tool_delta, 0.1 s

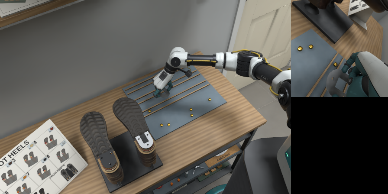R 12 1084 809, 1 100 0, -81 1 -59, 32, tips 15 15 110, 16 77 110, 6 45 63, -10 43 57, -22 42 52. Base. Camera 1956, -6 81 59, 100 7 0

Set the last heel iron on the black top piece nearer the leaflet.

R491520442501500502485t501513497i502489497m500500500r500500500l500500500 B500500500
